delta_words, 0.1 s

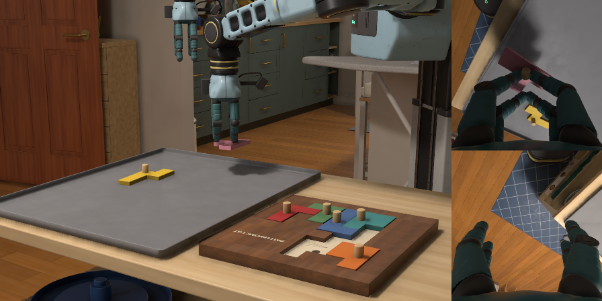R -106 159 1798, -1 100 1, 11 1 -99, 112, tips 19 -66 131, 19 66 131, -19 66 131, -19 -66 131. L -4 303 1439, 0 100 0, 6 0 -100, 7, tips 19 10 130, 19 -13 130, -19 -5 128, -19 5 128. Base. Camera 1188, 0 23 97, 100 1 0

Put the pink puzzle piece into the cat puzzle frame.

R right 0i500500500m500500500r500500500 L right 3 up 3 near 39 tipnear 1 cw 14 close 7t500480489i500534479m500525483r500475482 B500500500
